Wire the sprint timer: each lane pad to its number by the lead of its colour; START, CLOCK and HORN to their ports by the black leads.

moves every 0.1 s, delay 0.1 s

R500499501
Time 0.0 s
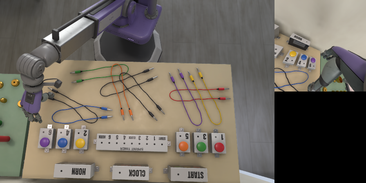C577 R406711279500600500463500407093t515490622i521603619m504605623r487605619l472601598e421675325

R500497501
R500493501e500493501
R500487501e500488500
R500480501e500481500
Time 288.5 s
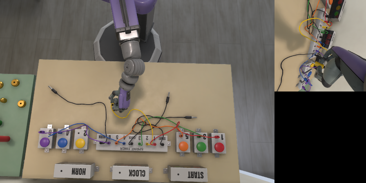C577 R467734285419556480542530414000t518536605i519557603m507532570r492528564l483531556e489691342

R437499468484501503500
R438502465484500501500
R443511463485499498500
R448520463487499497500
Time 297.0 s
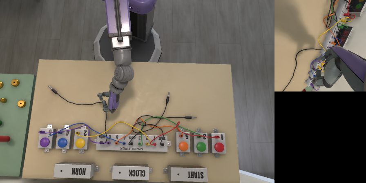C577 R459751292417555490542549424017t517523604i517574605m506537587r491532578l482532570e483702340

R566509509523493482500
R565509507521493480500
R564509506520493478500
R563509505518493476500
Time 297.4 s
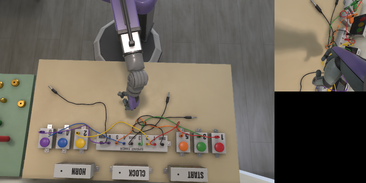C577 R486756296432573501561558446017t517523604i517574605m506537587r491532578l482532570e495697333

R560510505517493475500
R559510505516494474500
R557510504515495473500
R554511504514496472500
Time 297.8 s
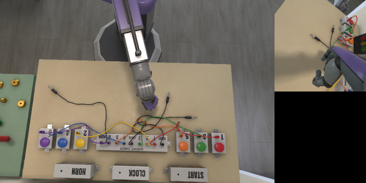C577 R511760299458589515582545465017t517523604i517573605m506537587r491532578l482532570e501697323

R550514504514497472500
R544518503514497473500
R537521502513498474500
R527521501511499477500
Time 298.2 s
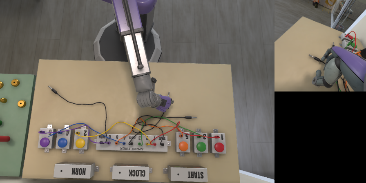C577 R532766301490595531595518476017t517523604i517573605m506537587r491532578l482532570e503707314

R518520501509500482500
R513518501506500489500
R509515501
R505509501
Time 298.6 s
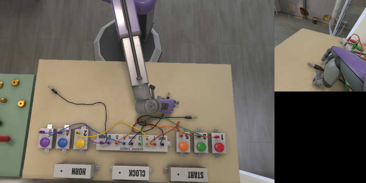C577 R540774302509591541598500478017t517523604i517573605m506537587r491532578l482532570e502721308

hold
hold
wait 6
R500505501t500503500i500497500
R500511501t501505500i501496500
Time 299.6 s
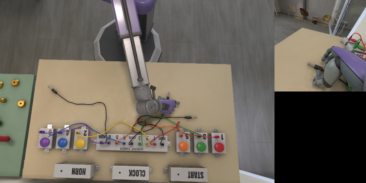C577 R541776302509591541598500478017t517523604i517573605m506537587r491532578l482532570e503723307

R499513500i501496500
R499510500i501496500
R499506500i500496500
R500503501t500502500i500496500
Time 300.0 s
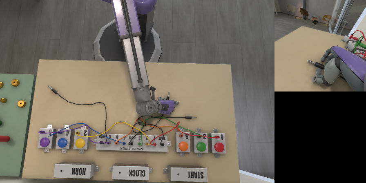C577 R541780302509591541598500478010t518528604i518569605m506537587r491532578l482532570e503727307

R500501501t500502500i500496500
Rt500503500i500496500
Rt500503500i500496500
R499500501t500503500i501496500
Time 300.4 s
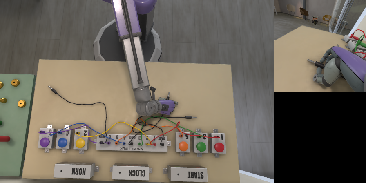C577 R541781302509591541598500478005t518530604i518564605m506537587r491532578l482532570e503728307

Rt500503500i501495499
R499499501t500503500i501495499
R499497501t500501500i500499500
R499493500t501510495i502490494m500499498r500499497l501500499
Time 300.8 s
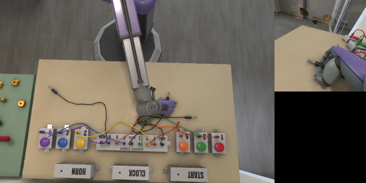C577 R541781302509591541598500478000t518533604i519559604m506537587r491532578l482532570e503728307

R499487500t502520487i504481485m500498496r500499496l501499496
R498482498t502518489i503483487m500498496r500499496l502499496
R496480496t501516491i502486491m500498496r500499496l502499496
R496483496t501515492i502488493m500498496r500499496l502500496
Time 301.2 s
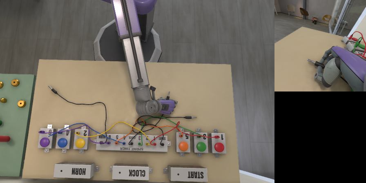C577 R541777302509591541598500478000t518535604i520557603m506535583r492531575l483531567e503724307

Rt502515491m500499496r500499496l501499496
R499496500i502487492m500499496r500499496l501499496
Rm500499496r500499496l500499496
Rm500499496r500499496
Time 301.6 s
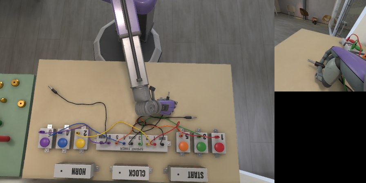C577 R540773300509591541598500478000t518535605i519558604m507533578r492530571l484530562e502721306

R499499502m500499496r500499496
R498499510500499499500m500499496r500499496l500501499
R496499520
R494499532500498500500t502514490m500500497r500500497l500501499
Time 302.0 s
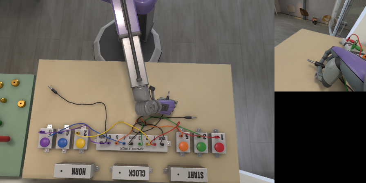C577 R540773301509591541598500478000t518535605i520558604m507532573r492528567l483530558e502721307

R492499539500497500500
R492499545500497500500
R491499547500497500500t502517488i503484489m500501499r500501497
R491499547500497500500t502520485i503482486
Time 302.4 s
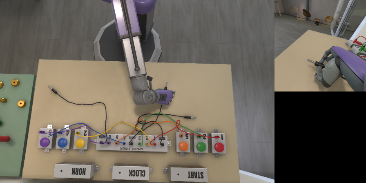C577 R537773316508591541598500481000t518536605i520558604m507532571r492528565l483531557e499720320

R492499543501496500500t503523483i504479484
R493499537t504525480i506478481
R495499528500498500500t504527477i506476479
R497499517t503524481i505479483m500500499l501500500
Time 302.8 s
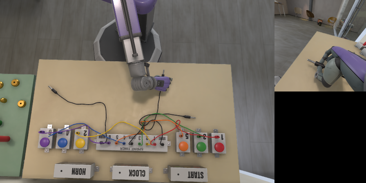C577 R534773333506591542599500485000t518536605i519557604m507533570r492529564l483531557e497720335

R499499507500499500500t502520484i504482487m500499498r500499497l501500498
R499499501t502516488i503486491
Rt502514489i503487492m500500499
Rr499500500l500500501
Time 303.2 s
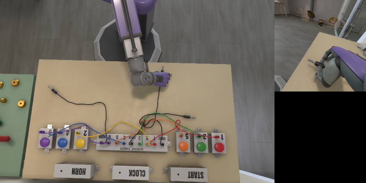C577 R533773337506591542599500487000t518536605i519558604m507532569r492528562l483531555e496719339

hold
R498495500498500502500
R494487498494500504500
R488476495488500507500
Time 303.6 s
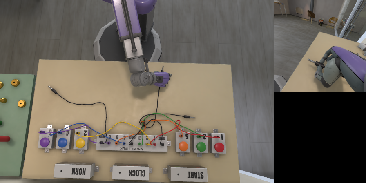C577 R533773337505591541599500487000t518536604i519558604m507532569r492528563l483531555e496719339

R482468491483500510500m500500501r500501500l501500502
R476464482481501512500t501515489i503485490
R471465469480501514500t502518486i504482487
R466468458479500514500t502521484i505480485
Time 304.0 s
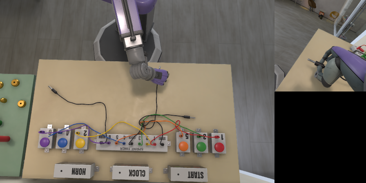C577 R526762332494597522598510485000t519536604i519558604m507532569r492529564l483531556e495704345

R462470455480500515500t503523481i505478482
R457472455480501515500t503525478i506476479
R454473457480501514500t504527475i507475477
R452473459481501514500
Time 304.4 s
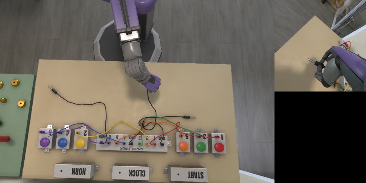C577 R511750314475597496595523480000t519536604i519558604m507532570r492529564l483531556e491691342

R451473460481501515500t503527475
R452472460480502515500
R454471460478503515500
R458471458477504515500
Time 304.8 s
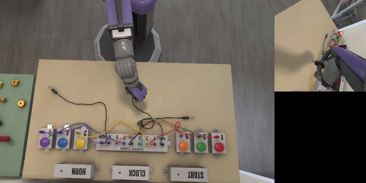C577 R492739297458587473589534471000t520537604i519558603m507532570r492529564l483531556e484683340

R464472455477505514500
R470474448478506511500
R477478442481505508500
R483483437484505506500
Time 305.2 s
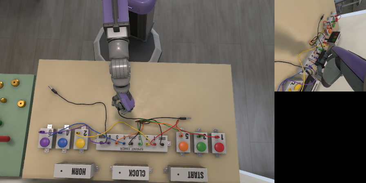C577 R477728278442567453580538454000t519537604i519557603m507532570r492529564l483531556e481680336

R487486433485505504500t502527474i506475479
R492491431485505502500
R497499431485506500500
R503508432486506498500t504528476i507474476
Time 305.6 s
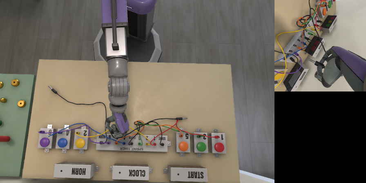C577 R472722251435554446575532442000t518537604i519558603m507532570r492529564l483531556e481682318

R509516434487506497500
R512522440488506496500
R512526449489506494500
R510527460490505494500
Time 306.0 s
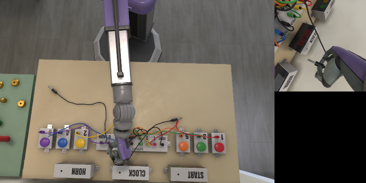C577 R475727225432547444570518431000t518537605i519557603m507532570r492529564l483531556e486692296

R507528470492504494500
R505525479494503496500
R503521486t504526478i506477480r500500498l501500500
R502513493t503522483i505479484m500500499r500499497l501500498
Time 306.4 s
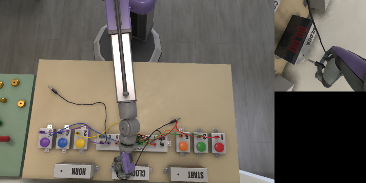C577 R478738212432546443566506425000t517537605i519557603m507532570r492529564l483531556e490705285

R501505497t502518487i504483488m500499498
R500500500t502515489i503485491m500500499
Rr499500500l500500501
hold
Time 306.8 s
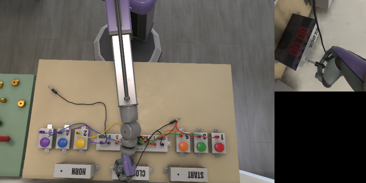C577 R479742210432545443566505425000t517536606i519557603m507531568r492528562l483531554e490709283

hold
Rm500501501r500501500l501500502
hold
hold
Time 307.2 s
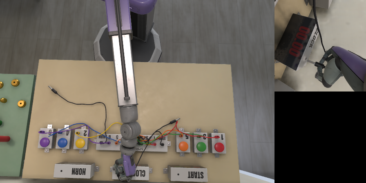C577 R479742210432545443566505425000t517536606i519557603m507532569r492528563l483531555e490709283

hold
R499499501498500498500
R499500501495500497500
R499501501494500497500
R500501502494500497500
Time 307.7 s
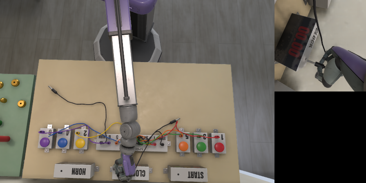C577 R479742210433545441566501425000t517536606i519557603m507533570r492529563l483531556e490710283

R500502501
R500502501
R500502501
R500503501
